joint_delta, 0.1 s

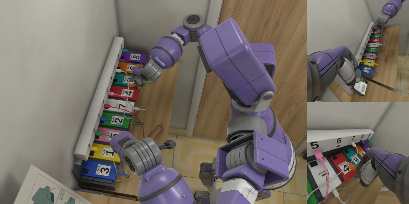R joints 99 52 -91 118 49 -102 129, 479 -234 1007, 11 9 -99, 47 -88 -3, 0, tips 17 38 107, 19 52 108, 6 45 63, -10 42 56. L joints 139 74 -85 115 113 -80 2, 391 233 1265, 0 0 -100, -71 70 0, 5, tips 17 -32 106, 18 -62 108, 6 -43 74, -10 -41 66. Torso joints 489. Base. Camera 256 595 2078, 10 -57 -82, -98 -17 0

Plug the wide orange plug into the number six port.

R484432522410528426601501t502514492i503488492m500500500r500500500 Lt500500501i500500499m500500500r500500500 B500500500
